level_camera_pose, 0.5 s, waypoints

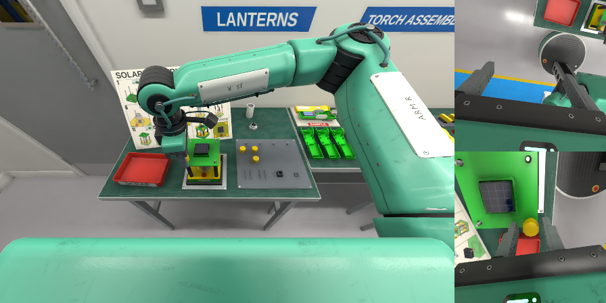R -125 363 262, 0 100 0, 14 0 -99, 38. L -465 -52 179, 0 100 0, 100 0 0, 110. Base. Head 0 52. Camera 514, 0 79 62, 100 0 0
R469591315500600500514500401038 L384487295500600500600500500110 B500500500 E500500

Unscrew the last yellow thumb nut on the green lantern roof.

R469591315500600500412500452038 E504499
